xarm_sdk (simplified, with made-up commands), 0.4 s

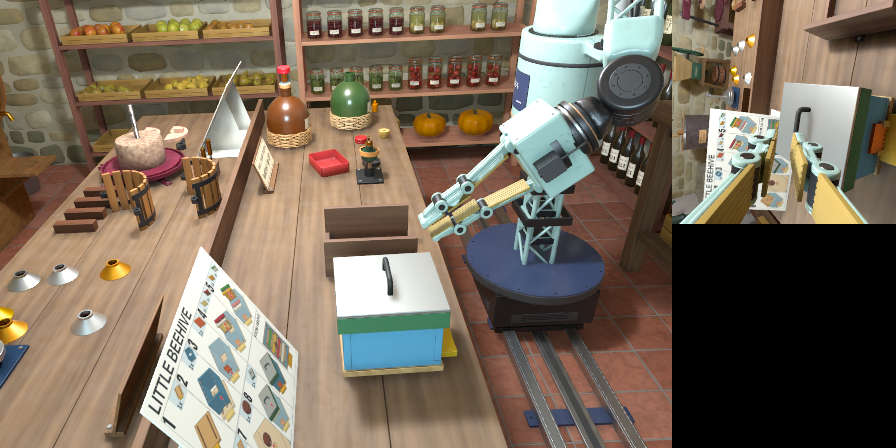R 557 891 260, 80 3 -60, -60 -1 -80, 19. Base. Camera 717 1647 706, 1 -86 -50, -100 1 -4
arm.set_servo_cartesian([557.0, 891.1, 259.8, -126.7, 0.6, -88.6])
arm.set_gripper_position(92)
base.move(0.0, 0.0, 0.0)

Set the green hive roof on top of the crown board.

finish()
